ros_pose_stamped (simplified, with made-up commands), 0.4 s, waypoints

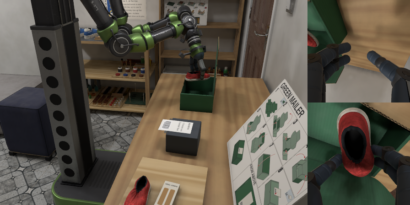R 570 26 925, 14 8 -99, -48 88 0, 45, tips 0 -34 145, 12 26 146, -12 31 147. L 572 235 956, 34 -40 -85, 28 91 -31, 27, tips 0 23 146, 12 -21 146, -12 -21 147. Base. Camera 581 -1217 1378, -17 88 -44, 98 18 -1
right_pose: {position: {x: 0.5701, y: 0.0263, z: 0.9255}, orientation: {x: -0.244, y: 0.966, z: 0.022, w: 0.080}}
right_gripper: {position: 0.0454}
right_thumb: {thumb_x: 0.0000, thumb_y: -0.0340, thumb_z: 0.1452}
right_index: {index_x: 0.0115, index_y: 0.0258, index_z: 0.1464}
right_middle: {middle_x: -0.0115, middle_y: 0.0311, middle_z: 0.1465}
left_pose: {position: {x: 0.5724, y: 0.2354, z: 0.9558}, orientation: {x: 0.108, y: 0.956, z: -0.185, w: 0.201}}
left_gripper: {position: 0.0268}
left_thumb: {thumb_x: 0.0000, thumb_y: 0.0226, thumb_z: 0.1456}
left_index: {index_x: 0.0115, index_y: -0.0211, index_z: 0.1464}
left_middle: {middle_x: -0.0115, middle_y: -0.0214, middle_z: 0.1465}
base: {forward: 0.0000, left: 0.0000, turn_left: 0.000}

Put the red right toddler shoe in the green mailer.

right_pose: {position: {x: 0.5730, y: 0.0458, z: 0.9191}, orientation: {x: -0.245, y: 0.966, z: 0.025, w: 0.081}}
right_gripper: {position: 0.0309}
right_thumb: {thumb_x: 0.0000, thumb_y: -0.0190, thumb_z: 0.1418}
right_index: {index_x: 0.0115, index_y: 0.0132, index_z: 0.1426}
right_middle: {middle_x: -0.0115, middle_y: 0.0184, middle_z: 0.1435}
left_pose: {position: {x: 0.5723, y: 0.2351, z: 0.9559}, orientation: {x: 0.108, y: 0.956, z: -0.185, w: 0.201}}
left_gripper: {position: 0.0265}
left_thumb: {thumb_x: 0.0000, thumb_y: 0.0228, thumb_z: 0.1457}
left_index: {index_x: 0.0115, index_y: -0.0219, index_z: 0.1466}
left_middle: {middle_x: -0.0115, middle_y: -0.0217, middle_z: 0.1466}
base: {forward: 0.0001, left: 0.0000, turn_left: 0.000}
